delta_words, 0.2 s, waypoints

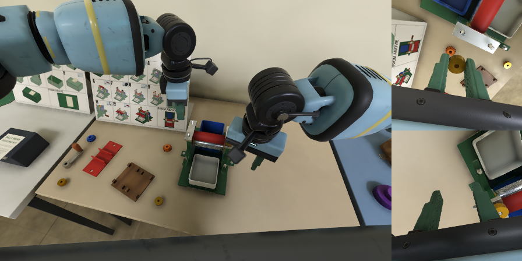R 126 375 209, 0 100 0, -88 0 47, 44. L -44 341 353, 0 100 0, 0 0 -100, 24. Base. Head -3 50. Camera 1348, 0 77 64, 100 0 0

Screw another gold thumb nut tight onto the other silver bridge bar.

R right 0 L right 30 near 1 ccw 3 tipright 1 close 23 B500500500
